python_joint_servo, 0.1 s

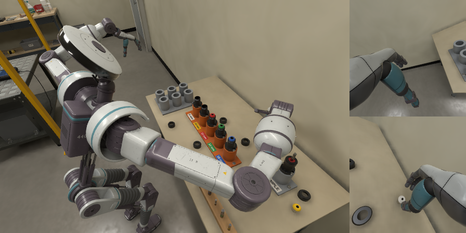R joints 93 68 -63 89 82 -54 -3, 802 -480 89, -1 1 -100, 94 35 0, 52, tips 21 22 153, 34 94 155, 9 94 155. L joints 95 96 -46 110 89 -70 16, 604 587 330, 0 0 -100, -100 0 0, 119, tips 22 14 152, 30 -130 154, 6 -130 154. Torso joints 386. Camera -47 -740 916, 44 59 -68, 74 -66 -10
right.servo_j([1.620, 1.194, -1.093, 1.551, 1.437, -0.944, -0.049])
right.gripper.move(0.052)
right.move_thumb(0.021, 0.022, 0.153)
right.move_index(0.034, 0.094, 0.155)
right.move_middle(0.009, 0.094, 0.155)
left.servo_j([1.655, 1.679, -0.810, 1.917, 1.547, -1.220, 0.285])
left.gripper.move(0.119)
left.move_thumb(0.022, 0.014, 0.152)
left.move_index(0.030, -0.130, 0.154)
left.move_middle(0.006, -0.130, 0.154)
torso.move(0.386)

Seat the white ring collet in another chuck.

right.servo_j([1.617, 1.190, -1.108, 1.544, 1.419, -0.919, -0.044])
right.move_thumb(0.022, 0.022, 0.153)
right.move_index(0.034, 0.094, 0.154)
left.servo_j([1.654, 1.679, -0.812, 1.917, 1.548, -1.218, 0.284])
